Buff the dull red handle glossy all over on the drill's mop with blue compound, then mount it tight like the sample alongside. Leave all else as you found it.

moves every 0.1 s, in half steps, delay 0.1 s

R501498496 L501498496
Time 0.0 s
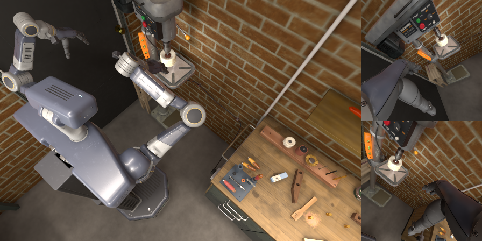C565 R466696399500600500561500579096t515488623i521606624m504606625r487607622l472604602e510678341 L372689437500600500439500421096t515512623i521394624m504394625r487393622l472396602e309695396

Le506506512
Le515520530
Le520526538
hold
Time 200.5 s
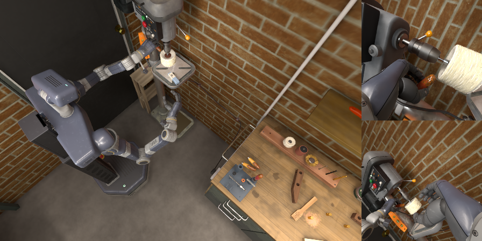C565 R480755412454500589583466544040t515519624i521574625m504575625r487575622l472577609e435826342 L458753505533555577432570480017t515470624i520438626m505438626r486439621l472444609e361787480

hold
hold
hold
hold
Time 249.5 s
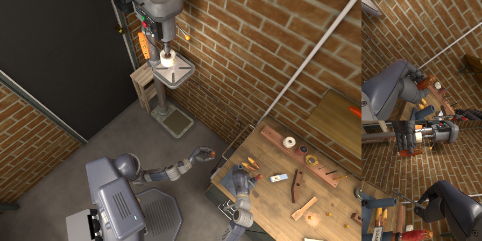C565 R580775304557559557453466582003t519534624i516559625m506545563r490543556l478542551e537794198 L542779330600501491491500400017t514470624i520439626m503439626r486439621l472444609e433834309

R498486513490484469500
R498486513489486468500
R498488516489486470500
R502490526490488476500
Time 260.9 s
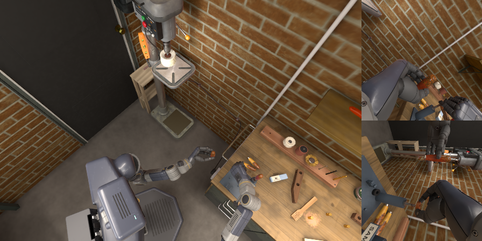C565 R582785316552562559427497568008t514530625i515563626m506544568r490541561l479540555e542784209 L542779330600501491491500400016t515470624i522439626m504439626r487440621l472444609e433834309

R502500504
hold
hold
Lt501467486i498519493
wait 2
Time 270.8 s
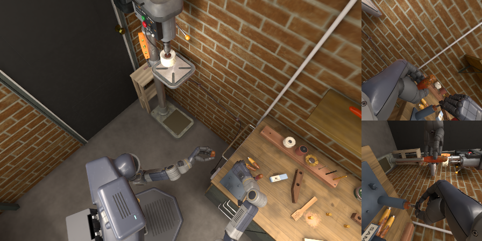C565 R582785317543571556423496564008t514529624i516561625m506544570r490541562l478540556e544777215 L542779331600501491491500400016t515470624i520438626m504439626r487440621l472444609e433834309

R500498500
hold
hold
R498500499
R498502499
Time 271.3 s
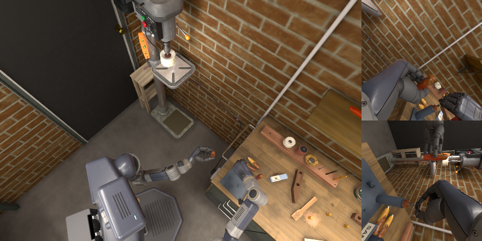C565 R583784318543571556423497564008t514529624i516561625m506544570r490541562l478540556e544776216 L542779330600500491491500400016t515470624i520438626m504439626r487440621l472444609e433834309

R498504499500500497500
R498506499498500496500
R498506499
R498506499498500499500
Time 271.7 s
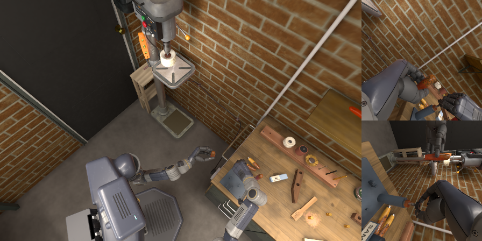C565 R583786317544571555423498564008t514529624i516561625m506544570r490541562l478540556e544777216 L542779330600501491491500400016t515470624i520438626m504439626r487440621l472444609e433834309

R498506499
R497506498
R497504498
R498502499
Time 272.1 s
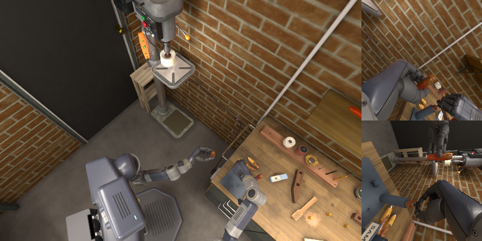C565 R583787317544571555423499564008t514529624i516561625m506544570r490541562l478540556e543778216 L542779330600501491491500400016t515470624i520438626m504439626r487440621l472444609e433834309

hold
hold
hold
R498502499t499504499
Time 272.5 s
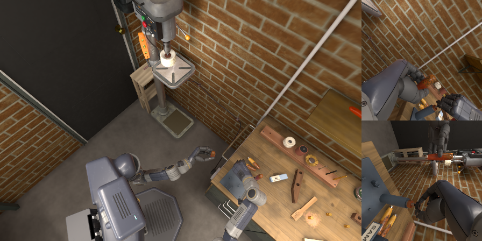C565 R583788317544571555423499564008t514529624i516561625m506544570r490541562l478540556e543778216 L542779330600501491491500400016t515470624i520438626m504439626r487440621l472444609e433834309

R498506499
R497510500498500499500
R497514500
R496514499
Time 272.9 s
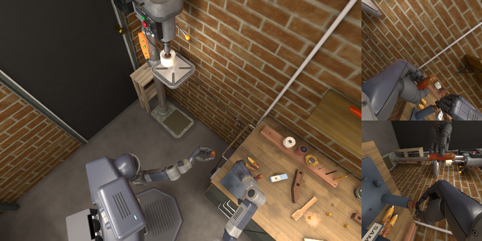C565 R583789318545571554423500564008t513529624i516561625m506544570r490541562l478540556e543778216 L542779330600501491491500400016t515470624i520438626m504439626r487440621l472444609e433834309

R497510498499500502500
Rt502504499
hold
hold
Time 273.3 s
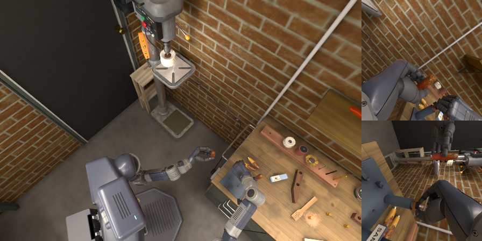C565 R583791317544572554423500564008t514529624i516561625m506544570r490541562l478540556e543779216 L542779330600501491491500400016t515470624i520438626m504439626r487440621l472444609e433834309

Rt500502500i500498500
Rt499500500i500499500
Rt499499500i500501500
Rt500497500i500503500
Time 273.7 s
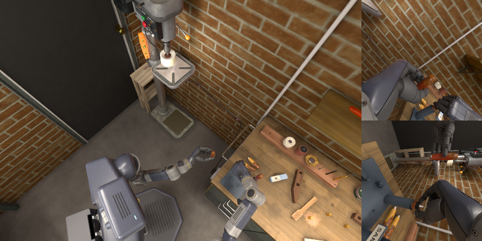C565 R583791317544572554423500564009t514528624i516562626m506544570r490541562l478540556e543779216 L542779330600501491491500400016t515470624i520438626m504439626r487440621l472444609e433834309

Rt500496500i500504500
Rt500492500i499509500m500500501r500500501l500500501
Rt501485500i500517500m500500502r500500502l500500502
Rt501480500i499523500
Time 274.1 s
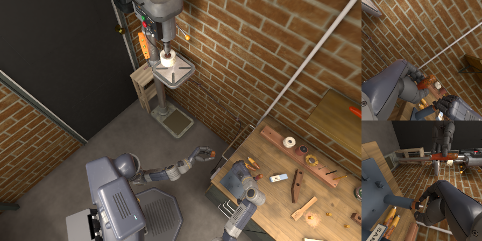C565 R583791317544572554423500564019t513522624i515569626m506544570r490541562l478540557e543779216 L542779330600501491491500400016t515470624i520438626m504439626r487440621l472444609e433834309

Rt501485500i500517500m500500502r500500502
Rm500499503r500500502l501500501
hold
hold
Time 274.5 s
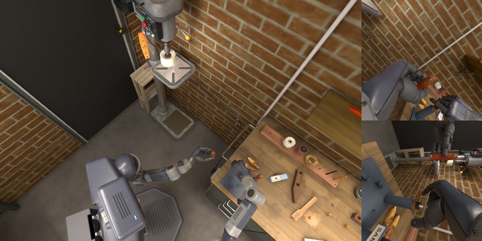C565 R583791317544572554423500564046t515504624i515589626m506543574r490541565l479540559e543779216 L542779330600501491491500400016t515470624i520438626m504439626r487440621l472444609e433834309

Rr500499501l500499501
Lt501467485m502511495
hold
hold
R497498498 Lt501467486m500510496
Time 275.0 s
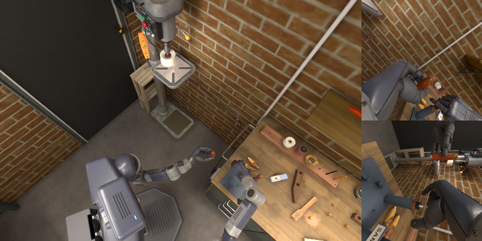C565 R583791317544572554423500564047t515504624i515589626m506543574r490540566l478539560e543779216 L542779330600501491491500400016t515470624i520439626m505439626r487440621l472444609e433834309

R493498493
R484494481 L501498498
R476488468e500508466 L504498498
R474476457500498500500e501500457 L519494491502500501500
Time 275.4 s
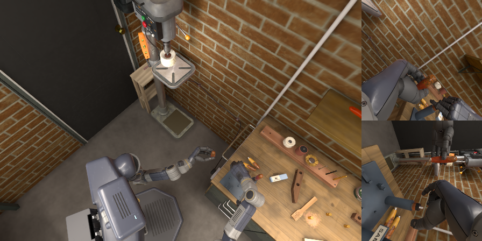C565 R581791315544572554423500564047t515504624i515589626m506543574r490540566l478539560e543780214 L542779330600500491491500400016t514470624i520439626m505439626r487440621l472444609e433834309

R479456446500496500500 L541488483502502504500
R488436440500494500500 L567482474503504507500e591482562
R497422439500492500500 L586478468503506510500
R501416440501492498500 L592476467505506511500
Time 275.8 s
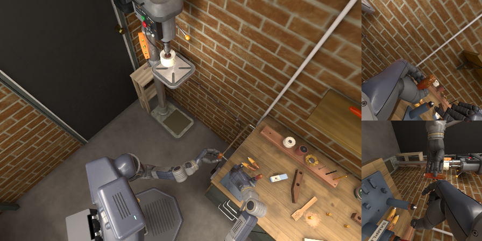C565 R577780303543571555421500561047t515504624i515589626m506543574r490540566l478539560e544779205 L553776326599504489489501401016t514470624i520439626m505439626r487440621l472444609e445833318

R503414441500492500500 L589478467506506509500
R501426450500492500500 L581484471503504507500
R500448466500494500500e504464488 L569494478501504506500
R498470482500496500500e502478494 L556502486
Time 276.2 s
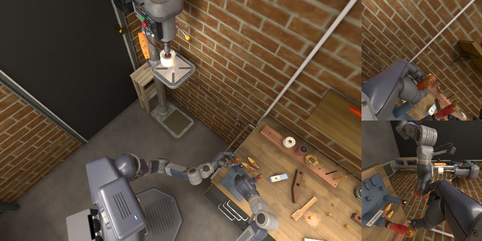C565 R578763291540571558417500556047t515504624i515589626m506543574r490540566l478539560e545770201 L573773320598511486485503401016t514470624i520439626m505439626r487440621l472444609e467824326

R499486492 L545506492
L529506496
L517502497
L506500499
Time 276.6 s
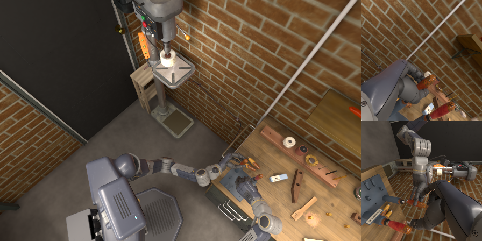C565 R579761290539571559417500555047t515504624i515589626m506543574r490540566l478539560e545767199 L582774318598512485484503401016t514470624i520439626m505439626r487440621l472444609e474820326

L500500500
hold
hold
L497500500502500497500
L498502499502500494500
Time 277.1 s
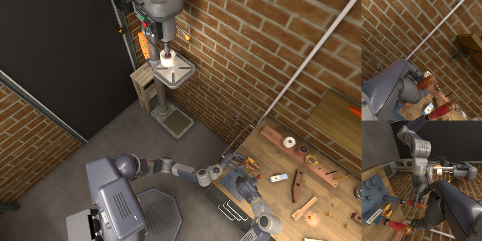C565 R578761290539571559417500555047t515504624i515589626m506543574r490540566l478539560e545767199 L583774318598512485484503401016t514470624i520439626m505439626r487440621l472444609e474819326

L498504499503500492500
L497504498504500491500
L497502500503500492500t503467486
L497502500501500496500
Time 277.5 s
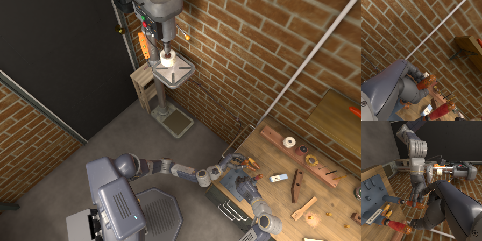C565 R579761290539571559417500555047t515504624i515589626m506543574r490540566l478539560e545767199 L583775318599507485485506401016t514470624i520439626m505439626r487440621l472444609e472821325

hold
L497500500501500498500
L497498500
hold
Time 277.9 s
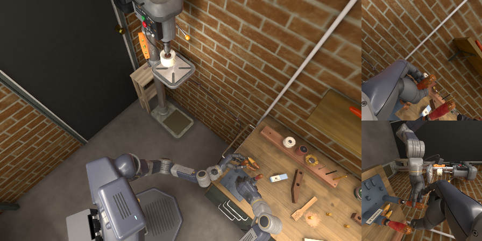C565 R579761290539571559417500555047t515504624i515589626m506543574r490540566l478539560e545767199 L583776318599505485485508401016t515470624i520438626m505439626r487440621l472444609e471821325

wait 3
L497500500
L496500502499500502500
L496502502
L497502500
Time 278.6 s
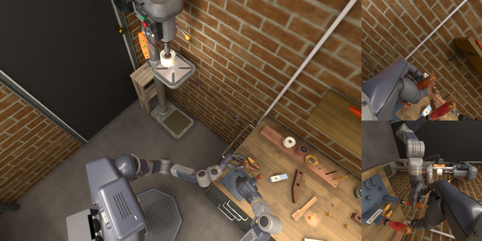C565 R579761290539571559417500555047t515504624i515589626m506543574r490540566l478539560e545767199 L583776318599505485485507401016t515470624i520438626m505439626r487440621l472444609e471821325

L497504500
hold
L500502500
L498502499e503496507
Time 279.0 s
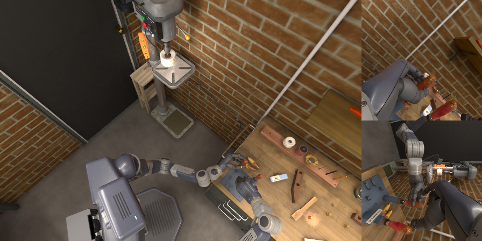C565 R579761290539571559417500555047t515504624i515589626m506543574r490540566l478539560e545767199 L583777318599505485485507401016t515470624i520438626m505439626r487440621l472444609e471822325

hold
L496500499
L497500500
L497500500
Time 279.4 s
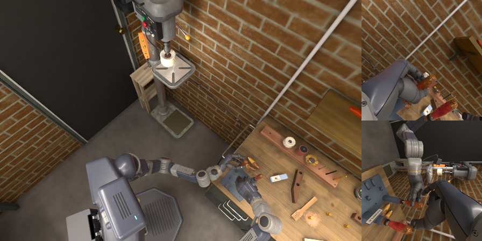C565 R579761290539571559417500555047t515504624i515589626m506543574r490540566l478539560e545767199 L583777318599505485485507401016t515470624i520438626m505439626r487440621l472444609e471822326

hold
L497502500
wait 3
L499502502502504501500
L499502502502512501500
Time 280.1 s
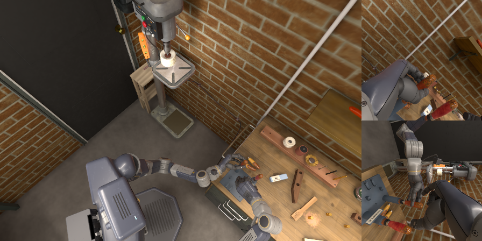C565 R578761290539571559417500555047t515504624i515589626m506543574r490540566l478539560e545767199 L583777318599505485484507401016t515470624i520438626m505439626r487440621l472444609e470822326

R497500500500502500500 L499502504500522500500
R496498502500504503500 L499502504499530502500
R495496504500510507500 L498502506499534502500
R495496507499516512500 L500502507500536500500t501475491i500515495m499508497r500503499
